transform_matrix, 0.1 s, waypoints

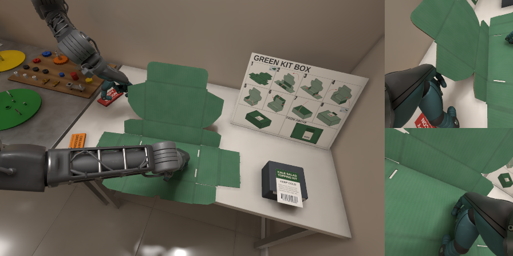R 521 -37 805, -4 -20 -98, 24 95 -20, 30, tips 16 16 107, 16 79 108, 6 43 74, -10 40 66. L 247 137 926, -11 -19 -98, -66 -72 21, 31, tips 16 -16 107, 16 -79 108, 6 -44 74, -10 -40 66. Base. Camera 617 -319 1455, -10 60 -79, 97 24 7
right matrix: -0.969 0.244 -0.041 0.521 0.247 0.949 -0.198 -0.037 -0.009 -0.202 -0.979 0.805; gripper: 0.030; thumb: 0.016 0.016 0.107; index: 0.016 0.079 0.108; middle: 0.006 0.043 0.074; ring: -0.010 0.040 0.066
left matrix: 0.740 -0.664 -0.109 0.247 -0.672 -0.717 -0.187 0.137 0.046 0.212 -0.976 0.926; gripper: 0.031; thumb: 0.016 -0.016 0.107; index: 0.016 -0.079 0.108; middle: 0.006 -0.044 0.074; ring: -0.010 -0.040 0.066
base: 0.000 0.000 0.000

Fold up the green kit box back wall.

right matrix: -0.969 0.241 -0.047 0.518 0.246 0.946 -0.213 -0.038 -0.007 -0.218 -0.976 0.801; gripper: 0.034; index: 0.014 0.086 0.111; middle: 0.006 0.044 0.074
left matrix: 0.690 -0.724 -0.016 0.253 -0.724 -0.690 -0.019 0.135 0.002 0.025 -1.000 0.844; thumb: 0.015 -0.016 0.107; index: 0.016 -0.078 0.107; middle: 0.006 -0.043 0.075; ring: -0.009 -0.040 0.066
